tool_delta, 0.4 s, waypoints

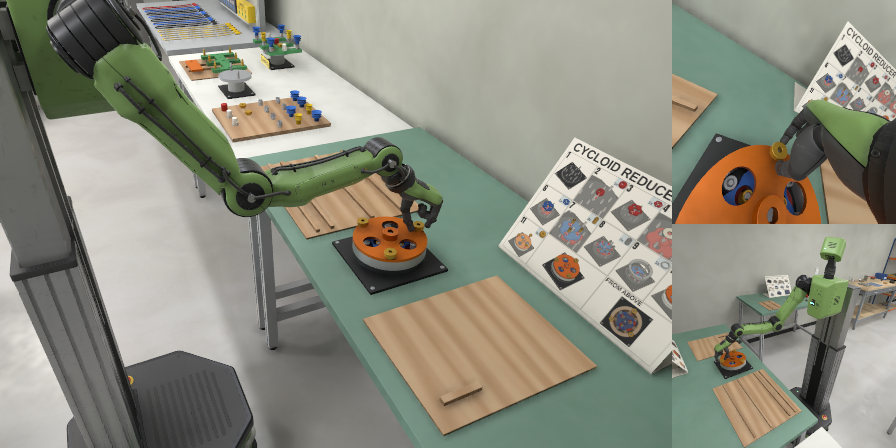R 207 652 960, 3 100 1, 97 -3 22, 15, tips 10 26 123, 16 68 125, 7 45 63, -10 43 56. Base. Camera 1570, 1 56 83, 100 -2 0

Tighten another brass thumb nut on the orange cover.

R501499492500500500507t504495501i499504500m499499509r500497509 B500500500
